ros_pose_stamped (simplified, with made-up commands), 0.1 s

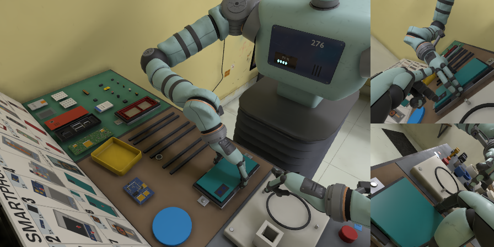R 423 4 22, 0 0 -100, 0 100 0, 81, tips 20 -10 104, 14 88 104, 3 87 106. L 443 134 77, 2 -44 -90, -15 89 -44, 0, tips 41 -74 76, 12 -55 108, 5 -37 63. Base. Camera 804 197 537, -56 -52 -64, -69 73 1
right_pose: {position: {x: 0.4233, y: 0.0044, z: 0.0215}, orientation: {x: -0.001, y: -1.000, z: -0.002, w: 0.002}}
right_gripper: {position: 0.0806}
right_thumb: {thumb_x: 0.0200, thumb_y: -0.0098, thumb_z: 0.1036}
right_index: {index_x: 0.0138, index_y: 0.0881, index_z: 0.1043}
right_middle: {middle_x: 0.0028, middle_y: 0.0871, middle_z: 0.1058}
left_pose: {position: {x: 0.4427, y: 0.1337, z: 0.0773}, orientation: {x: 0.074, y: -0.971, z: 0.228, w: 0.005}}
left_gripper: {position: 0.0000}
left_thumb: {thumb_x: 0.0411, thumb_y: -0.0743, thumb_z: 0.0756}
left_index: {index_x: 0.0118, index_y: -0.0552, index_z: 0.1077}
left_middle: {middle_x: 0.0053, middle_y: -0.0369, middle_z: 0.0625}
base: {forward: 0.0000, left: 0.0000, turn_left: 0.000}

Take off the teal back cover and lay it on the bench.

right_pose: {position: {x: 0.4234, y: 0.0043, z: 0.0213}, orientation: {x: -0.001, y: -1.000, z: -0.001, w: 0.002}}
right_thumb: {thumb_x: 0.0165, thumb_y: -0.0063, thumb_z: 0.1041}
right_index: {index_x: 0.0158, index_y: 0.0870, index_z: 0.1043}
right_middle: {middle_x: 0.0028, middle_y: 0.0872, middle_z: 0.1059}
left_pose: {position: {x: 0.4428, y: 0.1337, z: 0.0773}, orientation: {x: 0.074, y: -0.971, z: 0.228, w: 0.005}}
left_thumb: {thumb_x: 0.0271, thumb_y: -0.0373, thumb_z: 0.0666}
left_index: {index_x: 0.0079, index_y: -0.0492, index_z: 0.1057}
left_middle: {middle_x: 0.0053, middle_y: -0.0368, middle_z: 0.0627}
base: {forward: 0.0000, left: -0.0002, turn_left: 0.000}
